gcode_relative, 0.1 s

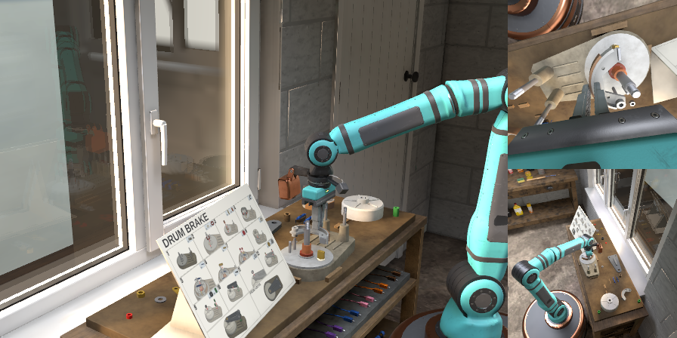R 447 276 844, 0 0 -100, 0 100 0, 9. Base. Camera -382 1784 1564, 54 -78 -31, -82 -57 1

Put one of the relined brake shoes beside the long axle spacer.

G91 G1 X0.2 Y-1.0 Z-2.1 A0.0 B0.0 C0.0 S0.0
